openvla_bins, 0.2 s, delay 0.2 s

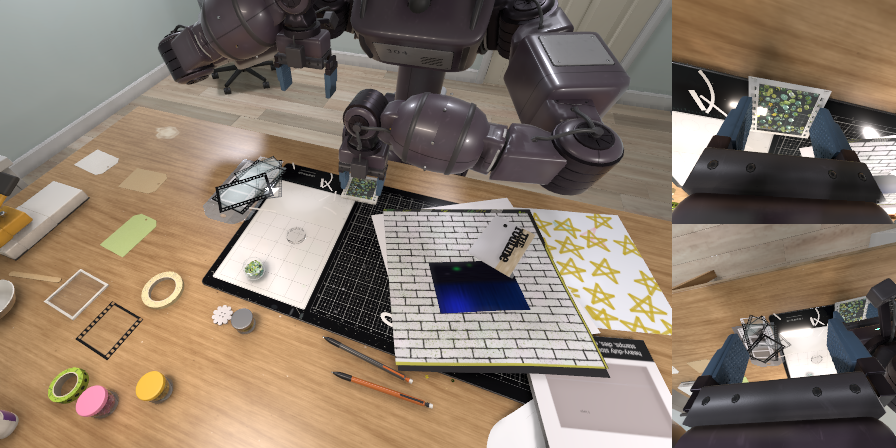R -60 -298 671, 4 62 78, 93 26 -25, 94. L 60 -93 706, 3 62 78, 96 22 -20, 69. Camera 1272, -3 -62 -78

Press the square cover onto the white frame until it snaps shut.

128 128 128 128 128 128 255 128 128 128 128 128 128 188
